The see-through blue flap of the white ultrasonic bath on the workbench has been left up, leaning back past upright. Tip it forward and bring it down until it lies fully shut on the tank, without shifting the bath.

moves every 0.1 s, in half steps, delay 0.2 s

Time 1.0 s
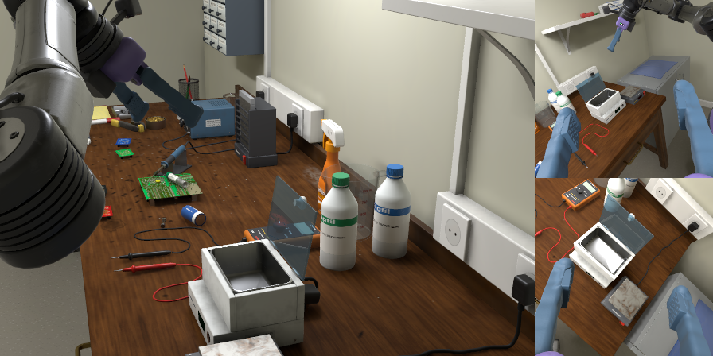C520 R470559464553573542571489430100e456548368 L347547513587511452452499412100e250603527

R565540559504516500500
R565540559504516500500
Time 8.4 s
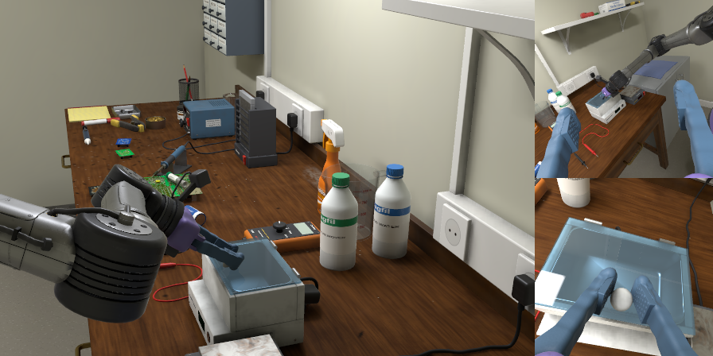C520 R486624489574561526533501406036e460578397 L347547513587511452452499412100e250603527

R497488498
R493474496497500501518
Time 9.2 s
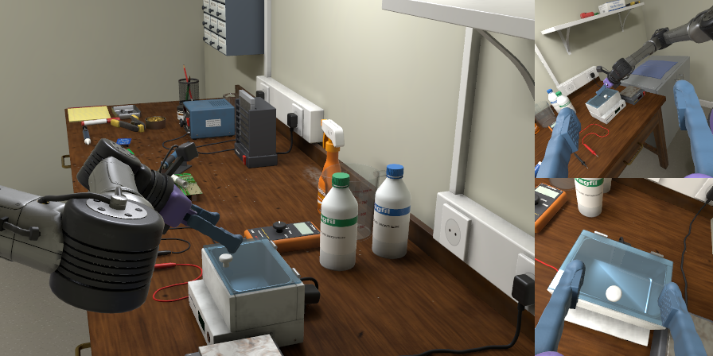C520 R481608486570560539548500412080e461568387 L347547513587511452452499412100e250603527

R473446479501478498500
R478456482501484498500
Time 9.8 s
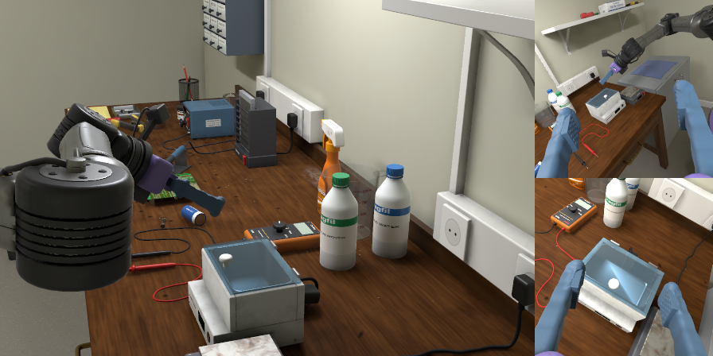C520 R474594481563559551563500422080e459557375 L347547513587511452452499412100e250603527

hold
hold
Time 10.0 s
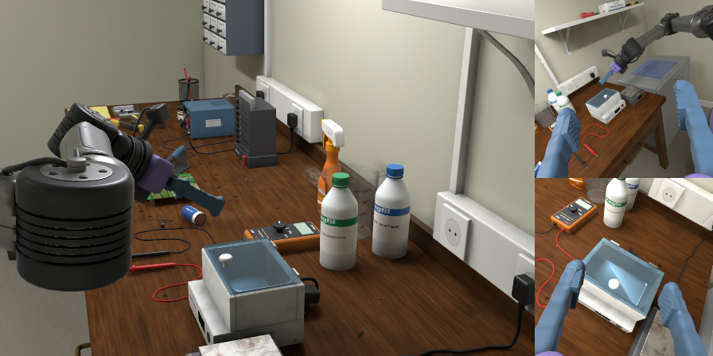C520 R474594481563559551563500422080e459557375 L347547513587511452452499412100e250603527

hold
hold
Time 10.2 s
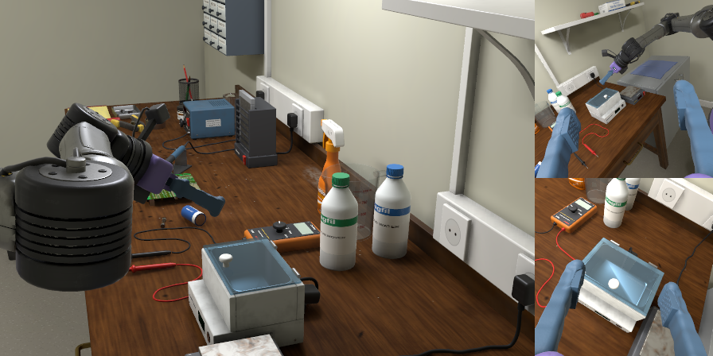C520 R474594481563559551563500422080e459557375 L347547513587511452452499412100e250603527

hold
hold
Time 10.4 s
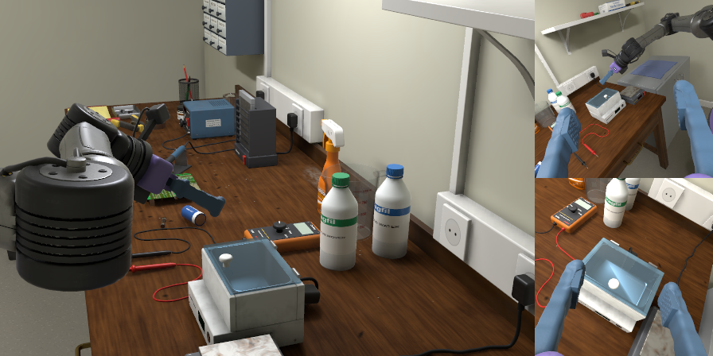C520 R474594481563559551563500422080e459557375 L347547513587511452452499412100e250603527

hold
hold
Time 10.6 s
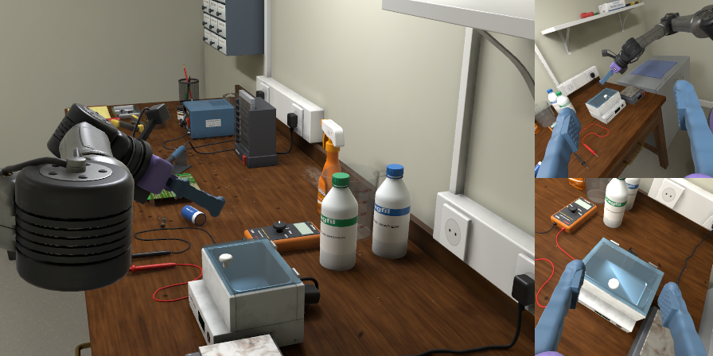C520 R474594481563559551563500422080e459557375 L347547513587511452452499412100e250603527

done
